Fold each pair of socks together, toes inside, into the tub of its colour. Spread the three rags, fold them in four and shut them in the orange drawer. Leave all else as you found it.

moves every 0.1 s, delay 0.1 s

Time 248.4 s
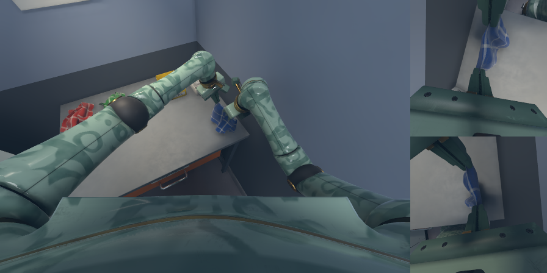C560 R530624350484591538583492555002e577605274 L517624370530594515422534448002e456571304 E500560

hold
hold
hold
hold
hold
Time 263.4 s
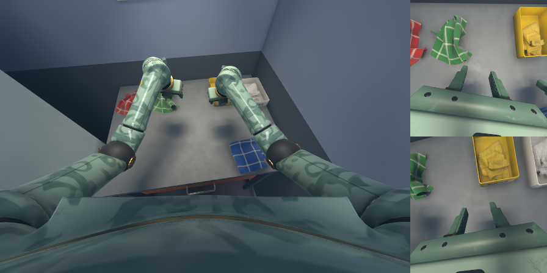C560 R516627373490589545598500522050e563595286 L467622377507588546599500485049e443596287 E500560

B521520557
B519518551
B516515542
B513512534
B509507523
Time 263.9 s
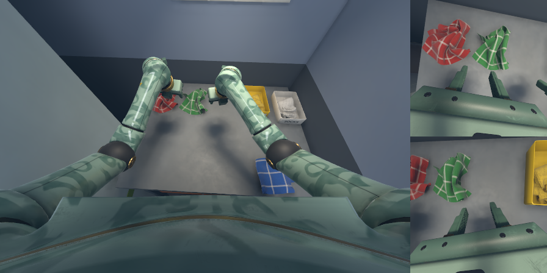C560 R517627373490589545598500522050e562595287 L468622377507588546599500485049e442596286 E500560

B505504512
hold
hold
hold
hold
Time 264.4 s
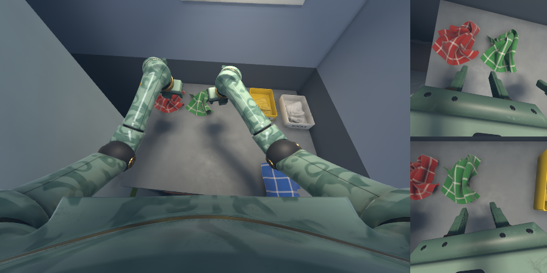C560 R516627374490588545598500522050e560595289 L467621377507588546599500485049e440596287 E500560

hold
R500503499e496505498 L500503500e503504499
R500510499e490514496 L500510499e508513498
R500519499e486524494 L500519499e511523498
R500525500e484529493 L500525500e513528498
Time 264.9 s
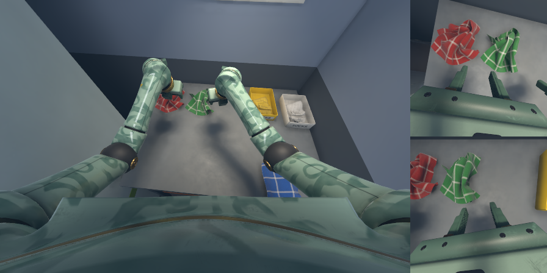C560 R516627373489589545598500522050e559595287 L467622376507588546599500485049e442596286 E500560

R500527500e483529493 L500526500e513528497
R500523500500500500500e484526494 L500522500500500500500e513526498
R500516499e483524495 L500516499e515524499
R500509499e480521495 L500509499e518521500
Re484511496 Le514511500
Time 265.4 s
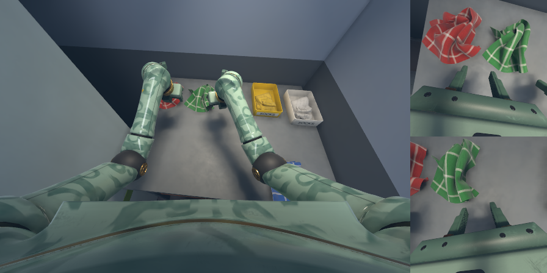C560 R517628369489589545598501522050e550599280 L467623373507589546599500485049e449599281 E500560

hold
R500498499
hold
hold
R499516505506497501488
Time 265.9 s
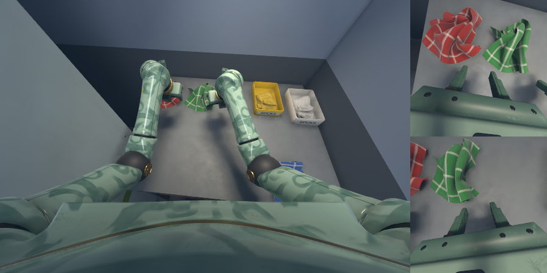C560 R516626369489588545598500522050e546600278 L467621372507589546599500485049e453600280 E500560

R497530511512493503476
R496537513514491503500
R495534512513491504500
R497522507509494502500
hold
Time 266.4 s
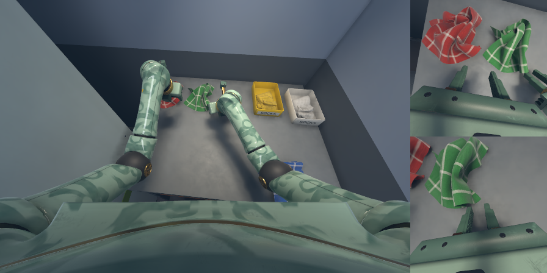C560 R515641374480578559594500533026e556604276 L467621372507589546599500485049e452600280 E500560

hold
R500500499
hold
hold
R496501506
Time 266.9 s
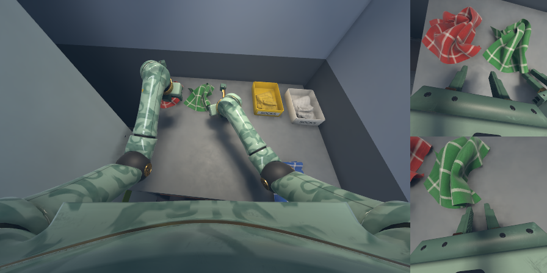C560 R515642374479577560594499534026e557604275 L467621372507589546599500485049e452600280 E500560

R493502512
R492501515
R493501514
R495500513
R496500511
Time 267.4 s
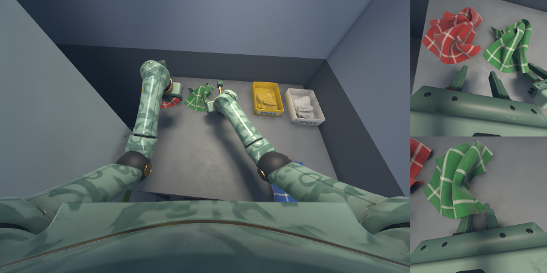C560 R511643381479577560594499534026e554600281 L467621372507589546599500485049e453600280 E500560

R498499507
hold
R500499500
hold
R500500499500500501490
R501500500500500501490
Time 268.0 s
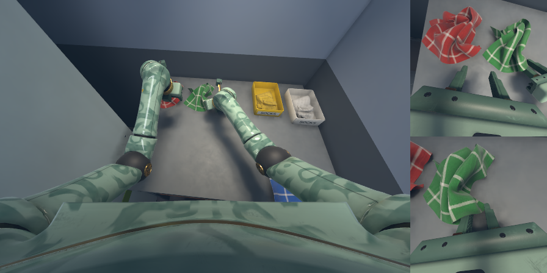C560 R510643383479577560594499534026e553597284 L467621372507589546599500485049e452600280 E500560

R502500500500500500490
R501499500500500500495
R501499500500500500492
hold
hold
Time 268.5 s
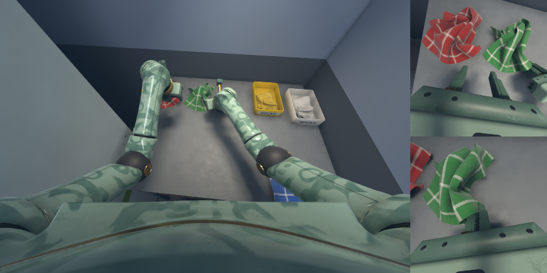C560 R511643384478577560594500534005e553597284 L467621372507589546599500485049e453600280 E500560

hold
R500499499500500500495
hold
hold
R500500500
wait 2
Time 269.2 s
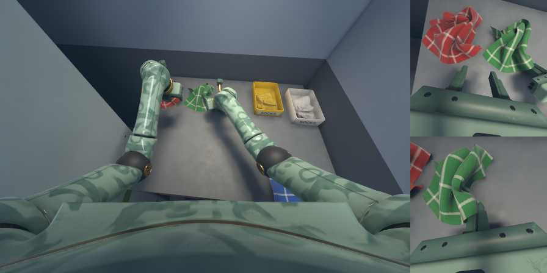C560 R511643384478577560594500534002e553597284 L467621372507589546599500485049e452600280 E500560

hold
R503495497500498500500 L506506506500503500500
R507490494499495499500 L511513513500506500500
R512489492499494499500 L514517516499507500500
R515490491499494500500 L514517516499507500500
R518493490497491499500 L515516515500507500500
